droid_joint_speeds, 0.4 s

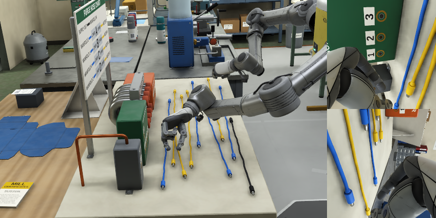R joints 47 72 -96 131 -1 -106 70, 490 -439 66, 2 -82 -57, 100 -1 5, 9, tips 16 33 134, 17 69 135, 7 46 80, -11 44 71. L joints 56 43 -79 87 8 -92 50, 734 344 65, 2 82 -58, -100 0 -4, 8, tips 16 -33 134, 17 -68 136, 7 -47 80, -11 -44 71. Torso joints 766. Base. Camera 703 1627 724, 4 -93 -37, -100 -2 -5

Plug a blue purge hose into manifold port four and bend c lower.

[-0.05, -0.10, -0.01, -0.09, -0.02, -0.02, 0.04, 0.91, 0.000, 0.000, 0.000, 0.000, 0.000, 0.000, 0.000, 0.000, 0.000, 0.000, 0.000, 0.000, -0.04, -0.03, -0.03, -0.08, -0.05, 0.09, 0.02, 0.92, 0.000, 0.000, 0.000, 0.000, 0.000, 0.000, 0.000, 0.000, 0.000, 0.000, 0.000, 0.000, 0.000, 0.000, 0.000, 0.000]
